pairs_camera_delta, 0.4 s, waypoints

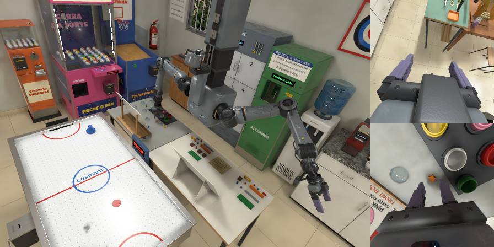R -287 -69 2152, -13 79 60, 95 -7 29, 38. L 698 405 1068, 38 92 4, -73 33 -60, 94. Base. Camera 1322, 13 -79 -60

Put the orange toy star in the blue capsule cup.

R: position x=-6 y=+30 z=+25 rotation rx=-0.3 ry=+0.8 rz=+0.5 | L: position x=+0 y=+0 z=+0 | base forward=+0 left=+0 turn_left=+0.0
